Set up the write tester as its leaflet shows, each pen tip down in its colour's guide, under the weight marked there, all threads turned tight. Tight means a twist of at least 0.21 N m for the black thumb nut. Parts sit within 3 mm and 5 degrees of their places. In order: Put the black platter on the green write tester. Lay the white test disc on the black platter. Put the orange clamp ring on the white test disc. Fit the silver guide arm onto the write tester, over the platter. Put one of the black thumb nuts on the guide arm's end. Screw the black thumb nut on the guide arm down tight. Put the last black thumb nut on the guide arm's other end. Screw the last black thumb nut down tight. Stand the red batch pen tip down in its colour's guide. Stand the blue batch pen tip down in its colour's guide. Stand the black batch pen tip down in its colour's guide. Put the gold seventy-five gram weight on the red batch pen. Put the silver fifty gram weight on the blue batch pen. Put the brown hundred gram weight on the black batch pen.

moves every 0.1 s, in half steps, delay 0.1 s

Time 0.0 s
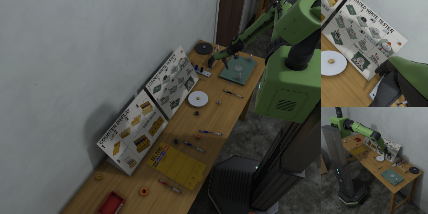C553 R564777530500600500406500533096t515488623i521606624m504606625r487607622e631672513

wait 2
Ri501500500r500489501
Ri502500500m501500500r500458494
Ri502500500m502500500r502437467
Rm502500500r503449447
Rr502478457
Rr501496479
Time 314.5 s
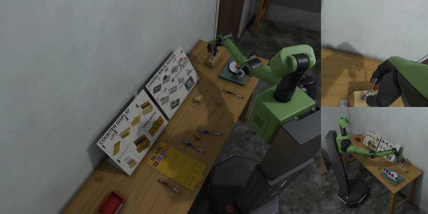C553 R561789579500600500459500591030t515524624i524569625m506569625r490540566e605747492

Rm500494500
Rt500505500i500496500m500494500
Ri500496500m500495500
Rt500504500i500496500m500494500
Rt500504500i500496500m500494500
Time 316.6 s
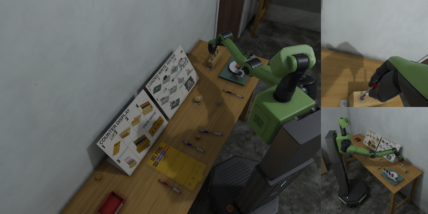C553 R561787579500600500459500591000t515539624i524557625m506550625r490541561e605747492

R500440498
R503438496
R507440493500502500500
R517452484
R524462478500504500500
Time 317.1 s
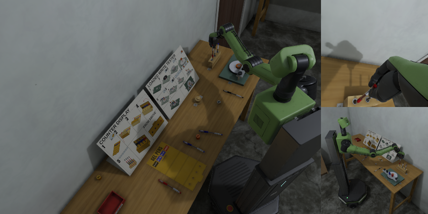C553 R562772578500600500460500591000t515539624i524557625m506550625r490541561e604744493

R527472472
R527474472500504500500
R522480475
R515484482498502500500
R508492491
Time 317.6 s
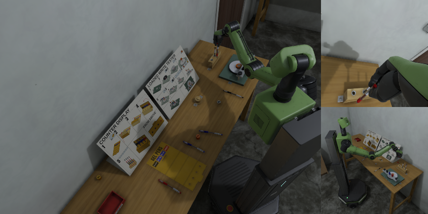C553 R569765571500600501462499593000t515539624i524557625m506550625r490541561e607751491

R503498496
R500500500500500500500
R500500500
hold
B500500499
B500500489
B500500472
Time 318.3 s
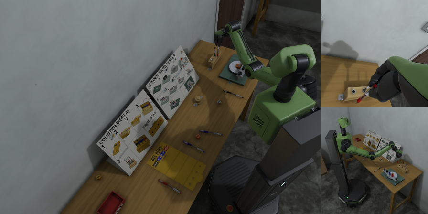C553 R570764570500600500463500593000t515539624i524557625m506550625r490541561e608751491

R504500501 B500500453
Rt502505499i499496499 B500500442
B500500438
B500500443
B500500455
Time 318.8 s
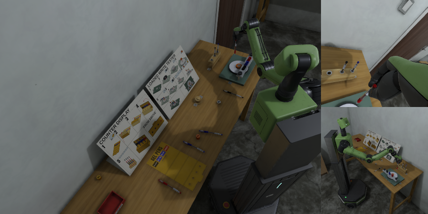C553 R604764574500600500480500598000t515539625i524557626m506550625r490541561e625751489

B500500473
hold
R496500501
hold
hold
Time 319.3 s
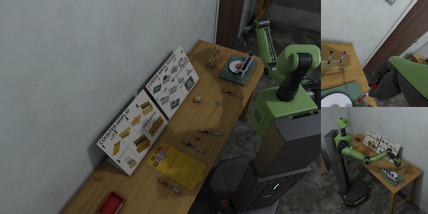C553 R616764574500600500487500599000t515539625i524557626m506550625r490541561e634751487

hold
hold
hold
R505482495500502500500
R512464488500504500500
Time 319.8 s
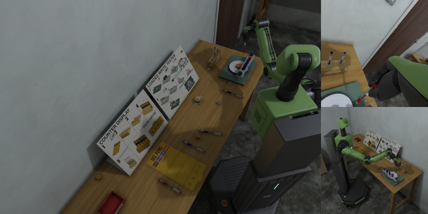C553 R616764574500600500487500599000t515539625i524557626m506550625r490541561e633751487

R521452481504510503500
R528456476505516507500
R533472473508522511500
R533488473510526516500
R532498475509530518500
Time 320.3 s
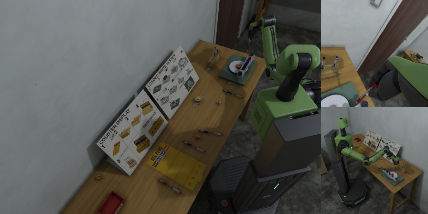C553 R622755568494600506500494600000t515539625i524557626m506550625r490541561e637753487

R532502477507530517500
R530506477505528517500
R530508477505528517500
R530514477503528517500
R528518476502524514500
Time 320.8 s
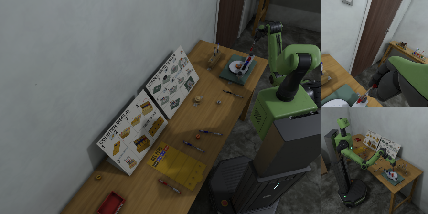C553 R630756562481597516527490596000t515539625i524557626m506550625r490541561e643763482

R526522480501516508500
R519524485500510502500
R511516492498504500500
hold
hold
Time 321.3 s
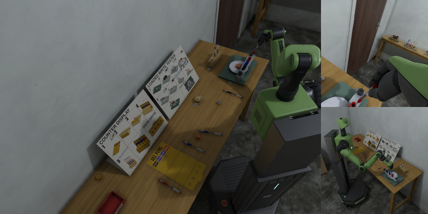C553 R635760558478596518538492592000t515539625i524557626m506550625r490541561e648769477

hold
R498510500500502502500
R496520501501504504500
R494524501501502504500
R493522503
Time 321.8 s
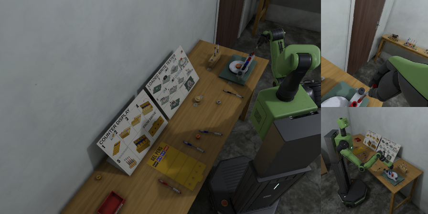C553 R634763559476595519540492591000t515539625i524557626m506550625r490541561e648770476

R493522503
R495522503502498500500
R495524503
R493528503500498500500
R491534505500496500500
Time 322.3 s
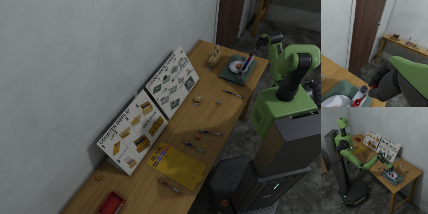C553 R633769559476595519539492592000t515539625i524557626m506550625r490541561e648773473

R491540507
R491544507502496498500
R489542506502494498500
R489540504
R491534505500498500500
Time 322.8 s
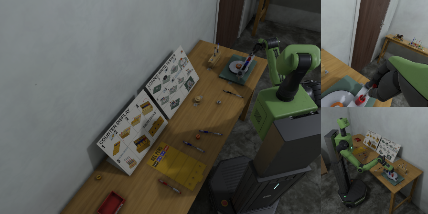C553 R630780561476595519535491593000t515539625i524557626m506550625r490541561e647777469

R495520503
hold
hold
Rt501503499i500497499m500500501
Rt500501500i500499500m500500501
Rt500499500i500501500m500501500
